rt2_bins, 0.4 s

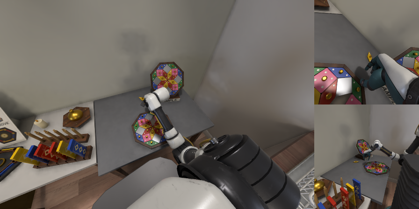R 500 -270 853, 3 0 -100, 100 3 3, 18, tips 15 24 125, 15 70 126, 6 44 74, -10 41 66, -22 39 60. Base. Camera 77 -47 1435, 53 -37 -76, -55 -84 2

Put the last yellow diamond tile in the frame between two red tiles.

0 156 126 128 129 128 70 208 128 128 128 128 128 128 128 128 128 128 128 128 128 128 128 128 128 128
